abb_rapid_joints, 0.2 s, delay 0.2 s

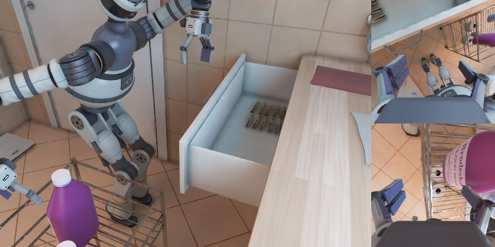R joints 127 141 82 99 -81 -94 -129, 74 -563 54, 19 26 -94, 98 -5 19, 120. L joints 149 26 88 97 -53 -85 53, 374 16 306, 1 -25 -97, -35 -90 24, 110. Torso joints 366. Camera 742 -917 739, -32 75 -58, 92 40 0
T_ROB_R: MoveAbsJ [127.3,140.9,82.2,99.0,-80.8,-93.6,-129.0], vmax, fine, tool0;
T_ROB_R: g_MoveTo 120.0;
T_ROB_L: MoveAbsJ [148.8,25.6,88.0,96.8,-53.4,-84.6,52.7], vmax, fine, tool0;
T_ROB_L: g_MoveTo 110.0;
Set_torso [366.0];

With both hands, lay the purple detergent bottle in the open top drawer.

T_ROB_R: MoveAbsJ [125.9,138.0,84.6,94.7,-75.2,-95.4,-129.3], vmax, fine, tool0;
T_ROB_L: MoveAbsJ [140.5,24.4,89.8,104.7,-58.2,-68.4,44.6], vmax, fine, tool0;
Set_torso [365.0];
